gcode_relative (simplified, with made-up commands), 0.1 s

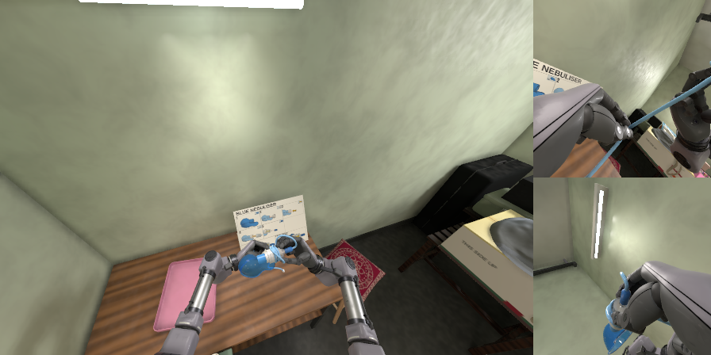R 539 -14 466, -47 81 36, 84 29 45, 25, tips 14 27 124, 22 66 126, 5 70 126, -12 43 56, -28 40 51. L 612 31 311, -5 -99 -14, -98 8 -20, 0, tips 17 -37 126, 21 -54 126, 5 -49 126, -12 -43 56, -28 -40 51. Base. Head 6 40. Camera 245 9 1028, 77 8 -64, 10 -99 0

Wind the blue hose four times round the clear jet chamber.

T1 G91 G1 X6.7 Y-0.1 Z8.4 A2.1 B-1.4 C-2.6 S10.4
T2 G91 G1 X-2.0 Y-2.0 Z7.3 A-1.3 B-0.2 C-0.8 S0.0
